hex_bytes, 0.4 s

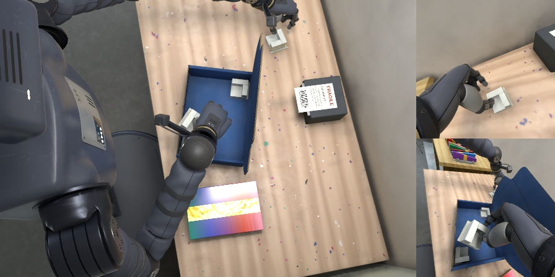R -8 1062 283, -19 97 14, 55 -1 83, 3, tips 15 34 124, 16 60 125, 7 45 62, -10 42 56, -22 42 51. L 236 1198 610, 7 98 -20, -94 0 -35, 20, tips 15 -22 124, 15 -71 125, 6 -43 74, -10 -40 66, -22 -39 60. Base. Camera 1266, 1 98 21, 100 -1 0

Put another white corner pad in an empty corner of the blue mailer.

936B6DAB383072B574FFF800800800800800800800800800800800800800800800800800800800800800C9E800800800800800800800800800800800800800800800800800800
